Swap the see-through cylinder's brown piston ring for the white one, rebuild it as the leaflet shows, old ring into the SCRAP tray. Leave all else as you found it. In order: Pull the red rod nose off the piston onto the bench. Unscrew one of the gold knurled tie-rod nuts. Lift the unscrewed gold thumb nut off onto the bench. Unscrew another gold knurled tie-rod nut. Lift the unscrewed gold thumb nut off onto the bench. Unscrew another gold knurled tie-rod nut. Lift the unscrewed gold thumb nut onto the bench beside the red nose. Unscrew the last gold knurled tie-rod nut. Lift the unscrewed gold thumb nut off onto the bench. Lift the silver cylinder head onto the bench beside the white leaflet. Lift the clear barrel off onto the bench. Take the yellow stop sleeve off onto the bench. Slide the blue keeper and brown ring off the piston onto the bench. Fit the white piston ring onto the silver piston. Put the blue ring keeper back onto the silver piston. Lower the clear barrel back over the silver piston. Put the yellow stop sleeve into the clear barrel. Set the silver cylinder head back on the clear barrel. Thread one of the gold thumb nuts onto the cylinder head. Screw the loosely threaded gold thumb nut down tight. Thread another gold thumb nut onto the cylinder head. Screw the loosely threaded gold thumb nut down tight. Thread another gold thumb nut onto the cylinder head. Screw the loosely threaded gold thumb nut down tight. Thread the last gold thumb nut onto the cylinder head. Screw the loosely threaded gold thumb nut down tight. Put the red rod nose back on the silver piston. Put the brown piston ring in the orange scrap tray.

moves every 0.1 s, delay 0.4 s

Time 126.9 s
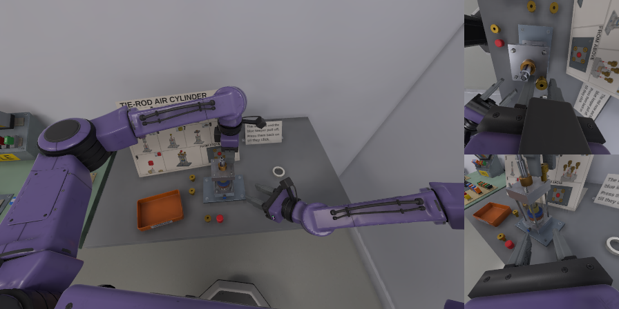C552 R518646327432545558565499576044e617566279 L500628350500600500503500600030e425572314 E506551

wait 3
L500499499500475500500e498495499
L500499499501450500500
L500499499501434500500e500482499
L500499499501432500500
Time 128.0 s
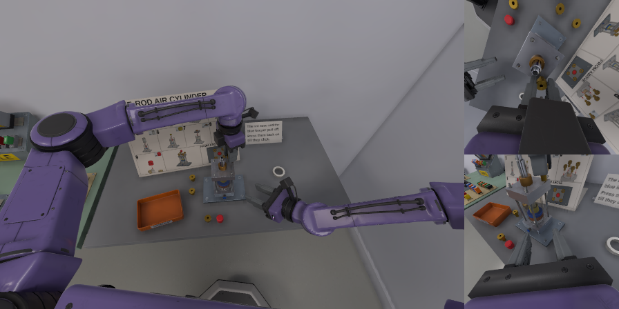C552 R518646327432545558565499576044e617566278 L500628350500600500444500583022e425568313 E506551

L500499499500431500500e505481497
L500499499500432500500
L500499499500432500500e507480496
L500499499500432500500
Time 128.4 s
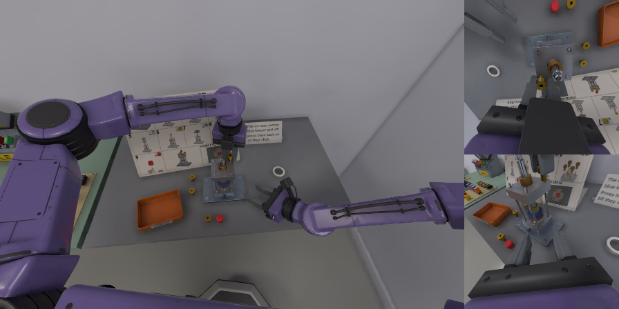C552 R518646327432545558565499576044e617566278 L500628350500600500400500508022e426560313 E506551

L500499499500431500500e509479495
L500499499500431500500
L500499499500431500500e512479494
L500499499500432500500
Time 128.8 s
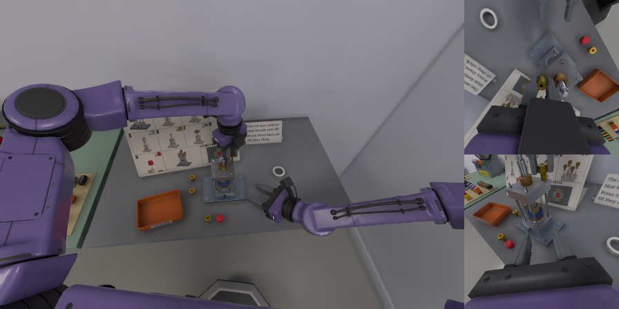C552 R518646327432545558565499576044e617566278 L500628350500600500431500427022e428553312 E506551

L500499499500432500500e515479492
L500499499500432500500
L500499499500431500500e518481491
L500499499499431500500
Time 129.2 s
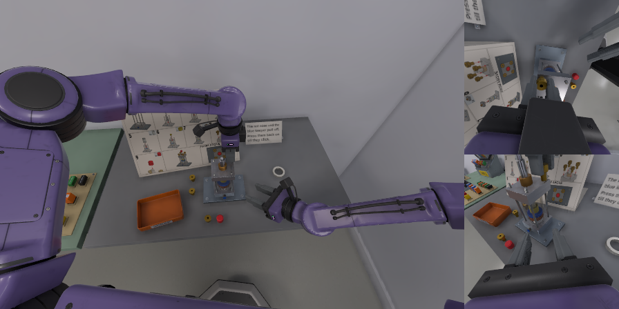C552 R518646327432545558565499576044e617566278 L500628350500600500514500401022e432545309 E506551

L500499499499431500500
L500499499500432500500e522482488
L500499499500432500500
L500499499500432500500
